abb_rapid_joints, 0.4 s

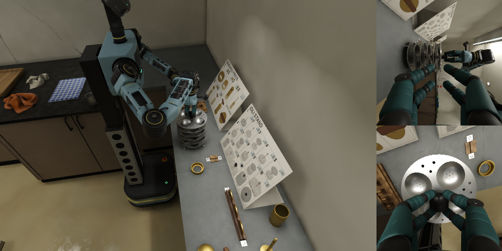R joints 50 65 -55 131 76 -98 165, 361 -228 210, 0 0 -100, -26 -97 0, 12, tips 19 -14 129, 19 14 130, -19 12 129, -19 -13 130. L joints 1 53 -44 115 144 -33 67, 341 24 182, 18 -98 -5, -1 -5 100, 15, tips 19 15 131, 19 -16 131, -19 -16 131, -19 15 131. Torso joints 831. Base. Camera 256 -1080 945, 7 72 -69, 99 -14 -5
T_ROB_R: MoveAbsJ [49.6,65.1,-55.1,131.0,76.4,-98.3,165.0], vmax, fine, tool0;
T_ROB_R: g_MoveTo 11.6;
T_ROB_R: Set_thumb [19.2,-13.9,129.3];
T_ROB_R: Set_index [18.6,13.8,129.7];
T_ROB_R: Set_middle [-18.6,12.4,129.2];
T_ROB_R: Set_ring [-18.6,-12.8,129.5];
T_ROB_L: MoveAbsJ [0.6,53.2,-44.2,115.1,143.6,-33.2,67.4], vmax, fine, tool0;
T_ROB_L: g_MoveTo 14.8;
T_ROB_L: Set_thumb [18.8,15.4,131.0];
T_ROB_L: Set_index [18.6,-15.6,130.9];
T_ROB_L: Set_middle [-18.6,-15.8,131.1];
T_ROB_L: Set_ring [-18.6,15.2,131.5];
Set_torso [831.4];
Set_base [0.0,0.0,0.0];

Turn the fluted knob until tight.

T_ROB_R: MoveAbsJ [49.5,65.1,-55.1,131.0,76.4,-98.4,165.3], vmax, fine, tool0;
T_ROB_R: g_MoveTo 17.9;
T_ROB_R: Set_thumb [19.3,-18.3,129.4];
T_ROB_R: Set_index [18.6,17.7,130.1];
T_ROB_R: Set_middle [-18.6,16.2,129.6];
T_ROB_R: Set_ring [-18.6,-17.2,129.7];
T_ROB_L: MoveAbsJ [0.7,53.2,-44.2,115.1,143.6,-33.2,67.4], vmax, fine, tool0;
T_ROB_L: Set_thumb [18.9,16.0,131.1];
T_ROB_L: Set_index [18.6,-15.3,130.8];
T_ROB_L: Set_middle [-18.6,-15.5,131.1];
Set_base [0.0,-0.1,0.0];
